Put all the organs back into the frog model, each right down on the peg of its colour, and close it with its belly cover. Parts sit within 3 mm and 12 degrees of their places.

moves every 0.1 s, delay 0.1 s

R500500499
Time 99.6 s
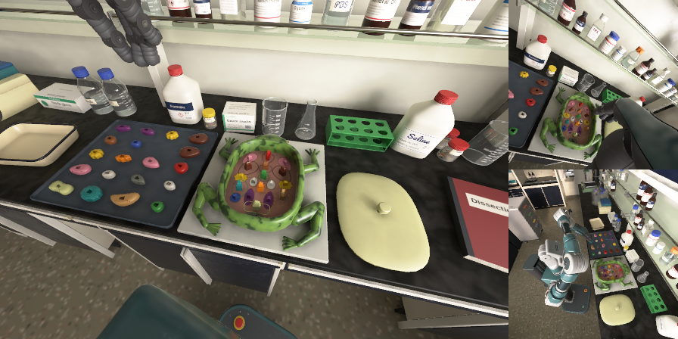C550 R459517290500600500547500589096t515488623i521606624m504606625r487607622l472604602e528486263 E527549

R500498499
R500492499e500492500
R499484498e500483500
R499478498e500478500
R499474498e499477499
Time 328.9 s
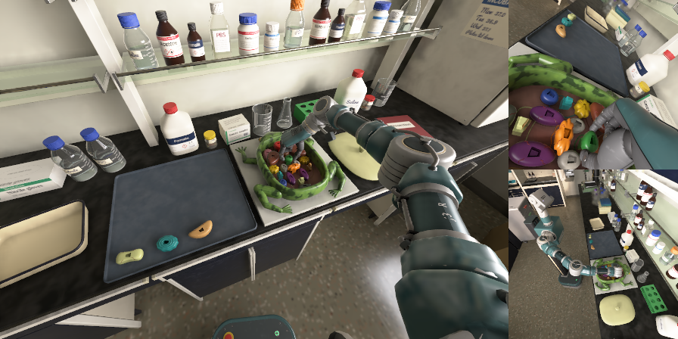C550 R531638380500600499400500491017t515525624i515569626m506544565r490542558l478541553e573569310 E495549

hold
Rt501503500i500496499
Rt500501500i500500501
Rt500499500i500501500
Rt500499500i500502500
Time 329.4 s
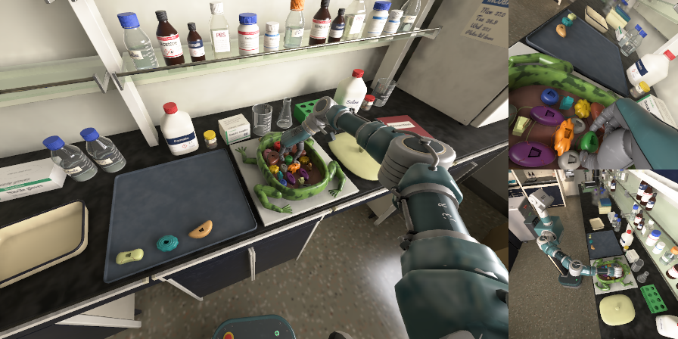C550 R531638380500600499400500491018t515524624i515570626m506544565r490542558l478541553e573569310 E495549

Rt500498500i500502500
Rt500497500i500503500
Ri500503500
Rm500499504r500500502l500499502
Rm500500506r500500504l501497503
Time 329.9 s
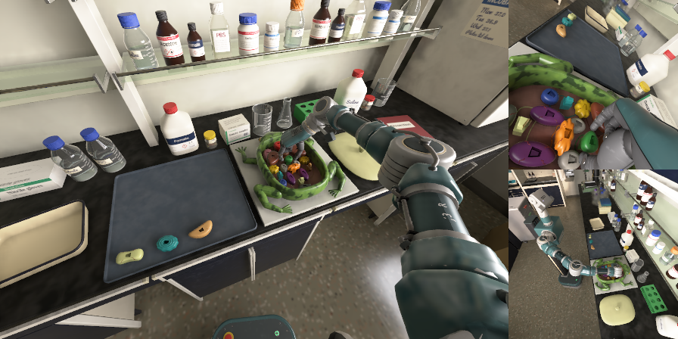C550 R531638380500600499400500491023t515521624i515574626m506544566r490542559l478541553e573569310 E495549

Rt500499500i500500499m500500506l501498503
R499497499m500500505r500500503l500500502
R500493499r500500502l500500502
R500486498r500500502
R499480498m500500501r500500502l500500502
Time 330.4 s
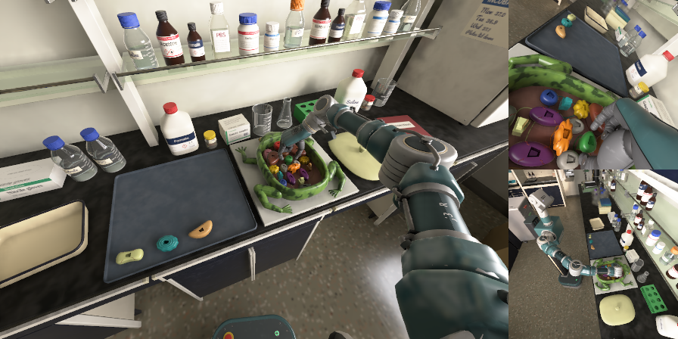C550 R531635380500600499400500491024t515520624i515574625m506544574r490541564l478539557e574568309 E495549

R499477498e503488501
R499478498r500499501l501500502e502488501
R497484497t500493500i500506500r500499501e501492501
R492493494t500488500i500512500
R485498488t500483500i500516500
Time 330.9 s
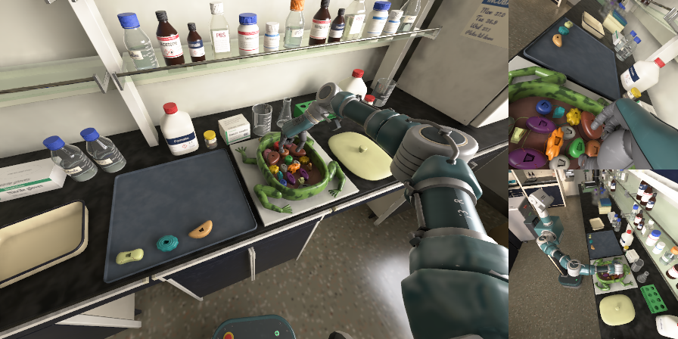C550 R529626379500600499400500491032t515514624i515580625m506544574r490541566l479539559e576563309 E495549

R477499483t500483500i500516500
R469499477
R462499472e507497496
R455499468e503494499
R451499465e500497500
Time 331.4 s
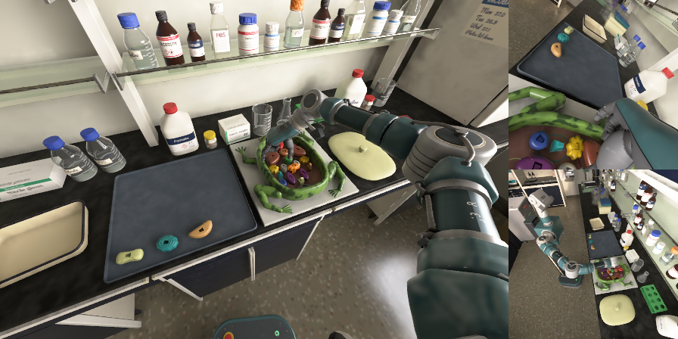C550 R512626367501600499400501491057t515497624i515596625m506544574r490540566l479539560e580561307 E495549

R449500463e495498503
R448500463e490496506
R448499463e488494507
R448499463e483495509
R449499463e478494511
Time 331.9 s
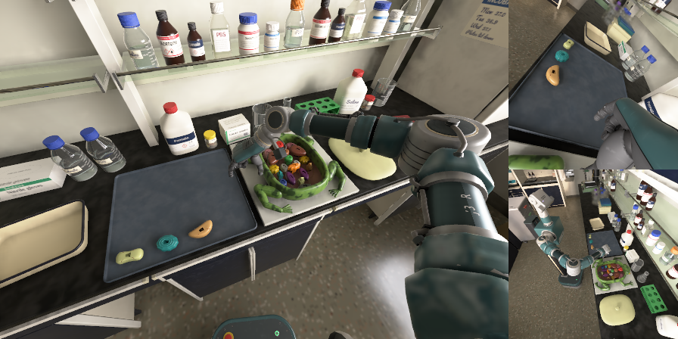C550 R484626347501600499400501491057t515497624i515596625m506544574r490540566l479539560e575558310 E495549

R449499463e473492512
R449500463e469490513
R448499463501499501500e465490512
R449501462e460492511
R449501463e457489509
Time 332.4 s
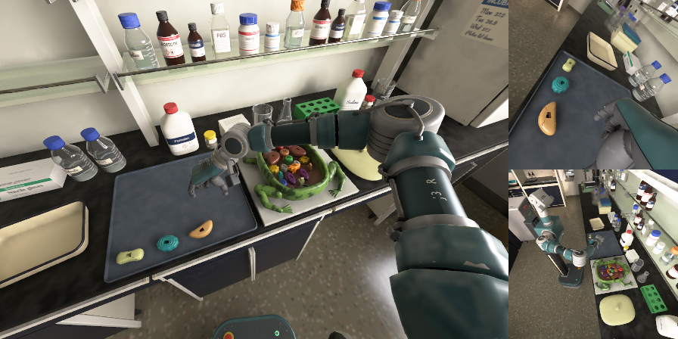C550 R456626328500600500400500490057t515497624i515596625m506544574r490540566l479539560e556552317 E495549

R449504463
R449506464
R449508463
R449511463
R451513464e452518496
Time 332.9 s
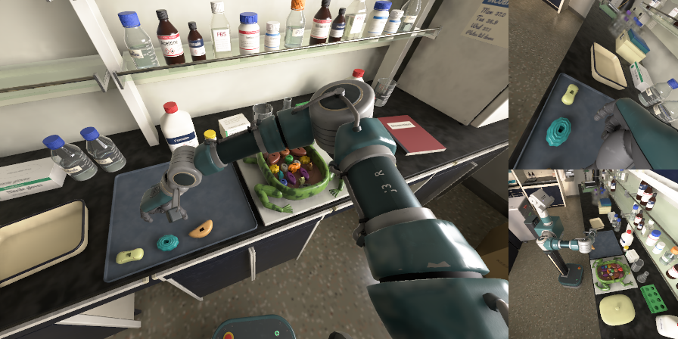C550 R429629308500600501400500490057t515497624i515596625m506544574r490540566l479539560e528549319 E495549

R454514467
R460514471e469544491
R467513476501500500500e476552489
R476511483e484541489
R484509488e488529490
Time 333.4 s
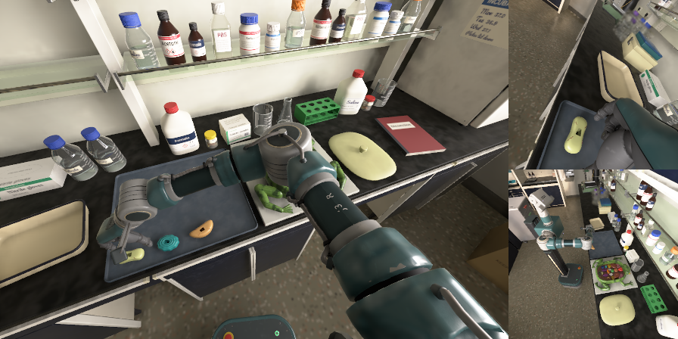C550 R409637294500600501400501490057t515497624i515596625m506544574r490540566l479539560e511570313 E495549

R491507492e495522493
R497505496e498517495
R500503499e502510498
Re501505499
hold
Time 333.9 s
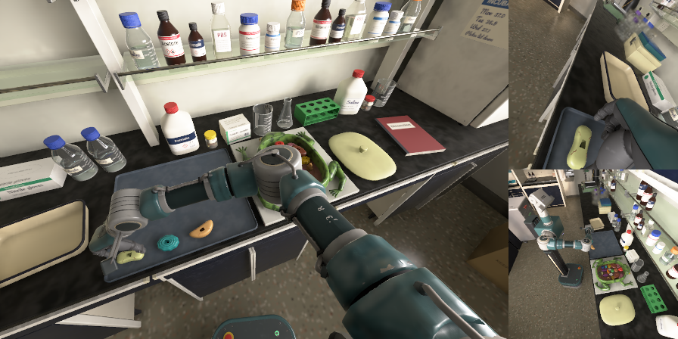C550 R406640292500600501400500490057t515497624i515596625m506544574r490540566l479539560e510578311 E495549

hold
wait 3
R502500499
hold
hold
hold
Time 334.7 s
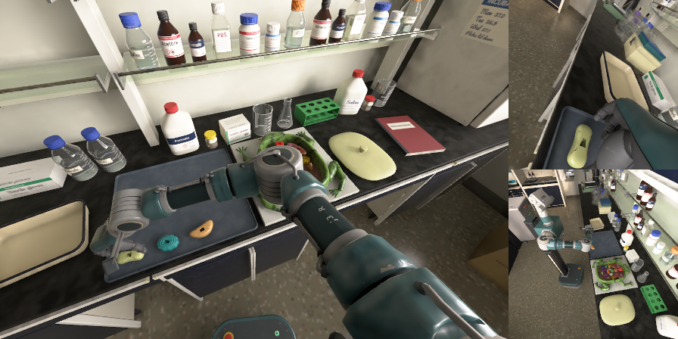C550 R407640292500600501400500490057t515497624i515596625m506544574r490540566l479539560e510578311 E495549

R500504499
R500508499e502511497
R501511499e502517495
R501511500t500503500i500497500e502516495
R501510500t500504501i500496501e501514495
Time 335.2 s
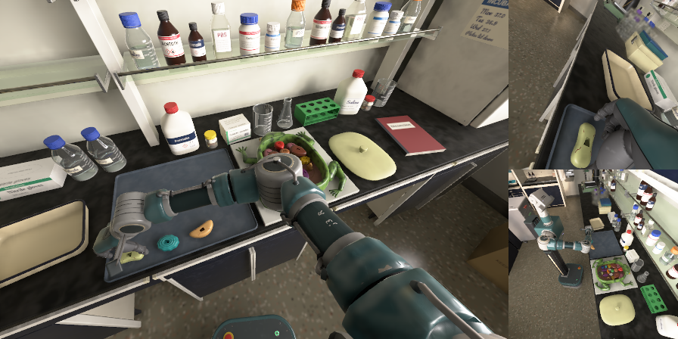C550 R407644292500600501400500490056t515498624i515595625m506544574r490540566l479539560e511583310 E495549

R500508499t500508501i500492501m500500497r500500498l500500498e501512495
R500504499t500501500i500499500m499500500r500500501l500501500e500507497
R500501499t500504500i500496500m500500499r500500499l500500499
Rt500498499i500503499m500500502r500500501l500500501
Rt500502500i500498500m501500500
Rt500505500i500494500m500500497r500500498l500500498
Rt500506500r500500497l501500497
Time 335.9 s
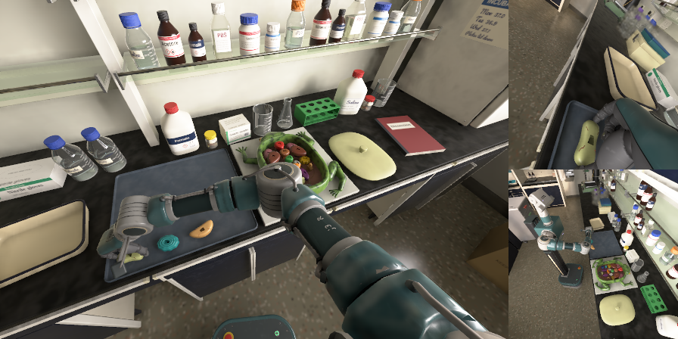C550 R407646292500600501400500490048t515503625i515590626m506544574r490540566l478539559e511587308 E495549

Rt500506500i500494500m500500497
Rt500506500i500494500m500500497r500500497l501501498
Rt500507500m500500497r500500497l500500498
Rm500500497l500500498
Rm500500497r500501498l500501498
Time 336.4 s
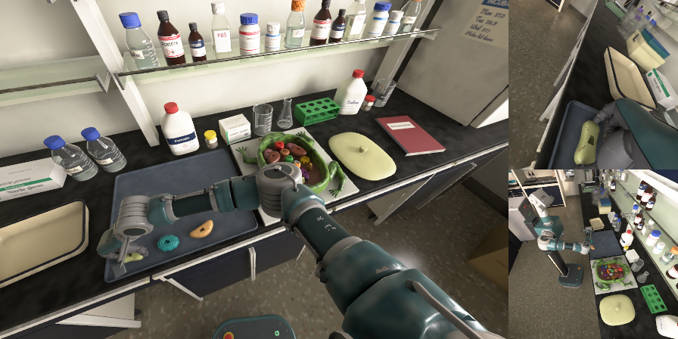C550 R407646292500600501400500490045t515505624i515587625m506544568r490540561l479540555e511587308 E495549

hold
hold
R500497499t500506500i501493500r500501499e501503499
R500493499e501505498
R501487499e501506498
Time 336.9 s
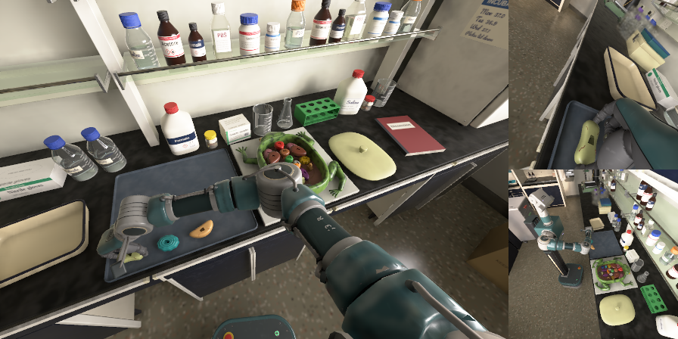C550 R407646292500600501400500490045t515505624i515587625m506544565r490542559l479541553e512588308 E495549

R502482500500501500500
R506477502500504500500
R511474504500507500500
R520473508500512500500
R528474512500518499500
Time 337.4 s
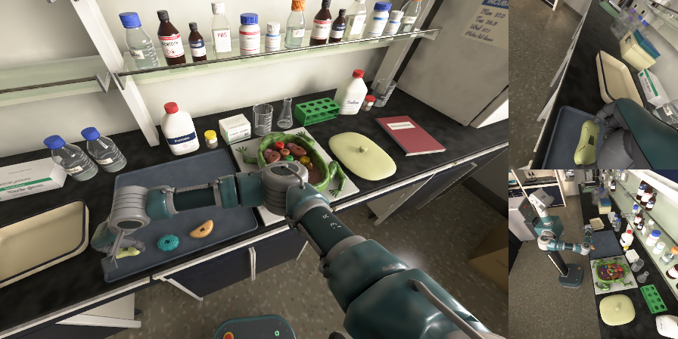C550 R410634294500600501400500498046t515505624i516587625m506544565r490542559l479541553e517585311 E495549

R537479517500523500500
R544486520500528500500
R550492522500532499500
R553496523500534499500
R554498525500535500500e540505498
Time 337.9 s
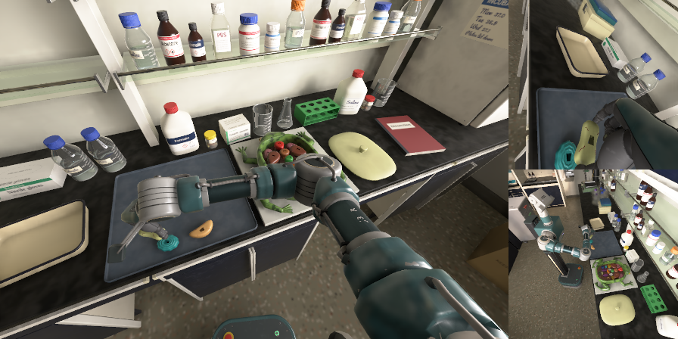C550 R433626305500600501412500547046t515505624i516587625m506544565r490542559l479541553e537586313 E495549

R554500525500535499500e537503497
R554501525500535499500e534504495
R554501525500535499500e532498496
R554501525499535499500e530497495
R554501525499535499500e528500493
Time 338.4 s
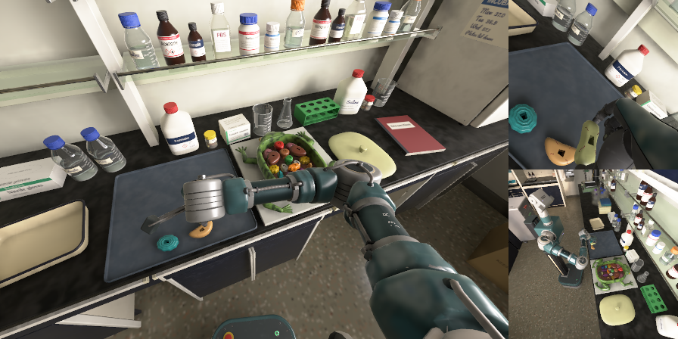C550 R463625319500600501460499592046t515505624i516587625m506544565r490542559l479541553e556586311 E495549

R554502524500535499500e526502491
R554501525500535499500e524503490
R554501525500535498500e523501491
R554501525499535498500e521500491
R553500525499535499500e521491494
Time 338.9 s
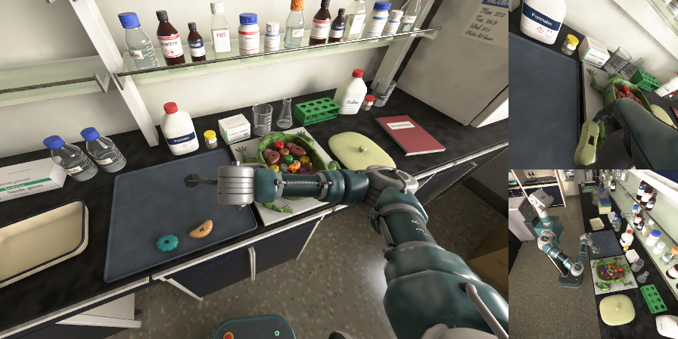C550 R493625333500600500525500597046t515505624i516587625m506544565r490542559l479541553e570587305 E495549

R553501525500535499500e523476499
R554500525500535499500e522464502
R553500525500535499500e519462502
R550500523500533500500t501507500i499494500m500501500l500500499e516466500
R545501521500530500500e511471500
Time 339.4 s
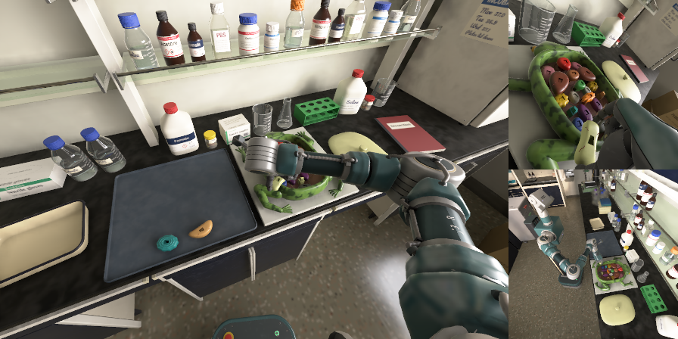C550 R522626347501600500579500561046t515505624i516587625m506544565r490542559l479541553e581571305 E495549

R538502518500526499500e508475500
R531503514500520499500e503481501
R521504510500514500500e501487501
R513505506500509500500e501495500
R506507502500505499500e498502501
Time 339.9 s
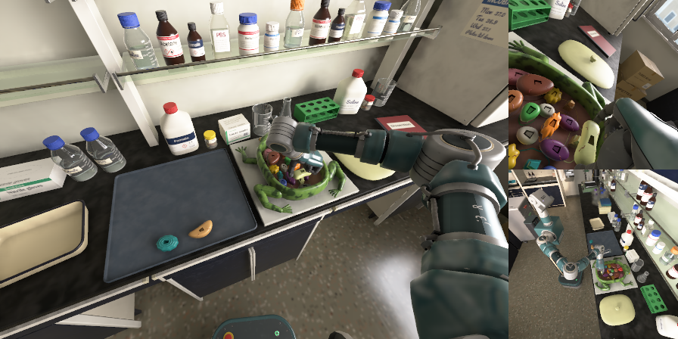C550 R540628355500600499597500526046t516505624i514587625m506545565r490542559l478541553e583562305 E495549

R501509500e499505500
R499508499e499505500
R499506498e501503499
hold
R499500499
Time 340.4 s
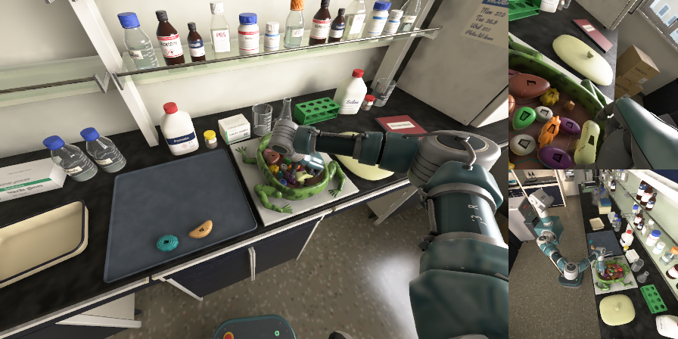C550 R541632356501600499597499523046t516505624i514587625m506545565r490542559l478541553e582563305 E495549

hold
Rt499507500i501494500
hold
hold
R498499499
hold
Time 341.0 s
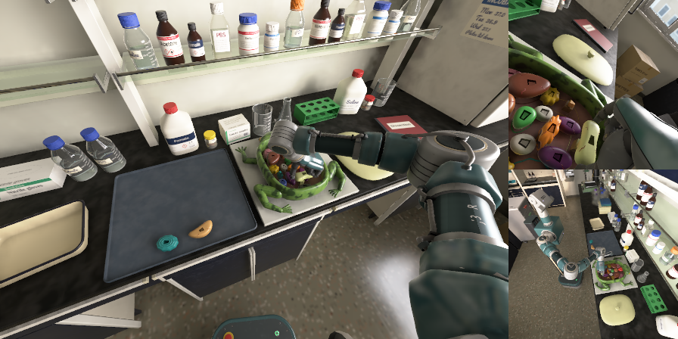C550 R541632356501600499597499523046t515505624i515587625m506545565r490542559l478541553e582564306 E495549

hold
hold
R499501499
R498504499
R498505499
R499504499
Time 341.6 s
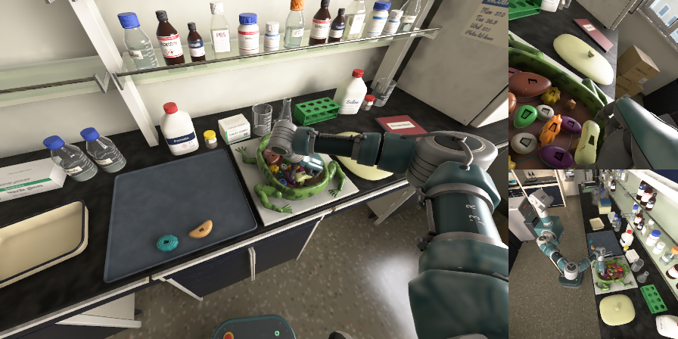C550 R540633356501600499597499523046t515505624i515587625m506545565r490542559l478541553e582564306 E495549

R499504499
R499505499
R499505499
R499505499
R499504499
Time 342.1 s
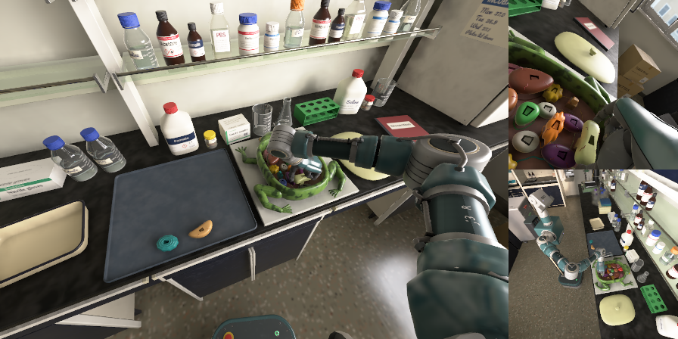C550 R540636356501600499597499523046t515505624i515587625m506545565r490542559l478541553e581566306 E495549

R499503499
hold
hold
R500499499
hold
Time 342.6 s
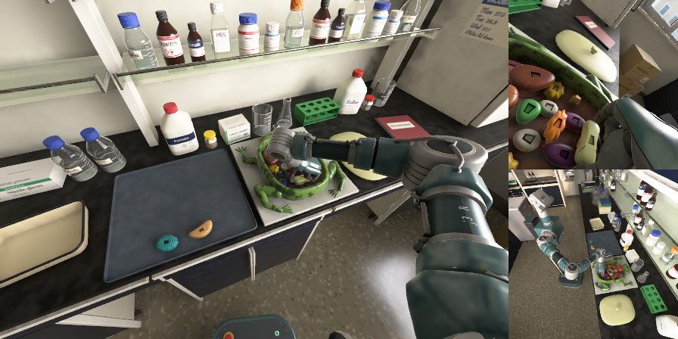C550 R541637356501600499597499523046t515505624i515588625m506545565r490542559l478541553e581566306 E495549

Rt500504500i500495500
Rt500501500i500498500
Rt500499500i500501500
Rt500499500i500502500
Rt500498500i500502500
Rt500498500i500502500
Rt500496500i500504500
Rt500497500m500499504r500498503l500499503
Rm500500506r500499505l500499504
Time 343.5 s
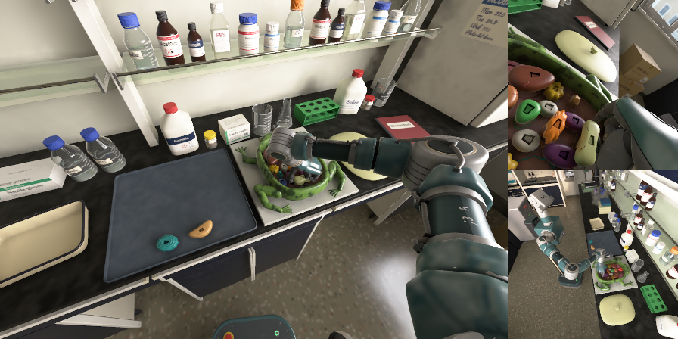C550 R541637356501600499597499523052t515501624i515592625m506545566r490542559l478541553e581566306 E495549

Rm500500506l500499503
R499499499m500500505r500500504l500500502
R498495498l500500502
R498490498r500500502
R499483499r500500501l501500502
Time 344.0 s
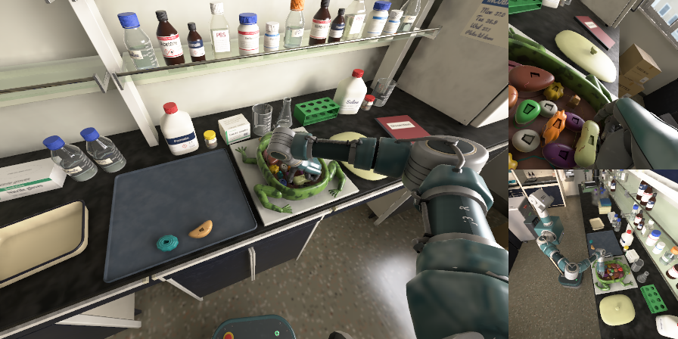C550 R540636356501600499597499523054t515500624i515593625m506544574r490540565l478540557e581566306 E495549

R499479499
R499478499e504488499
R498481499t500498500i500502500l500500501e502489500
R494489496t500493500i500507500e498493502
R488496493500499500500e496493503
